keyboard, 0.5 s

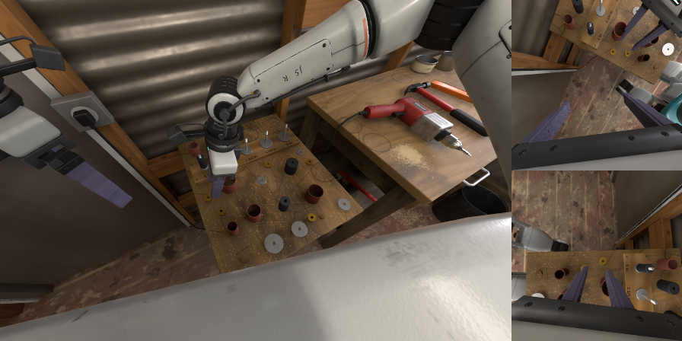R -117 414 239, -27 96 -7, -29 -1 96, 43. L -307 286 169, 0 100 0, 88 0 -47, 128. Base. Head -12 55. Camera 1275, 0 82 57, 100 0 0

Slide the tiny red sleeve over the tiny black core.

R> d44 f25 s81
